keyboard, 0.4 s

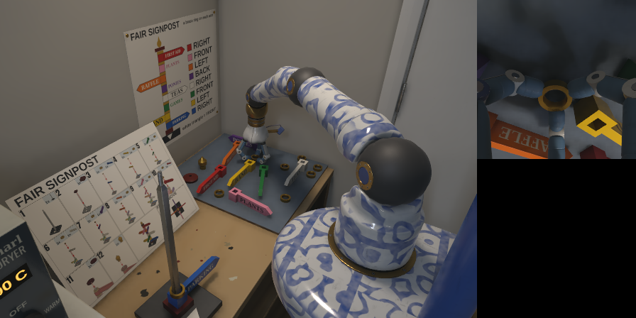R 65 695 1071, 0 100 0, -36 0 -93, 27, tips 0 -22 131, 18 10 131, -18 10 131. Base. Camera 715, 0 54 84, 100 -1 0

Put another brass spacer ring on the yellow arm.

> a8 r44 s16 e15 x15
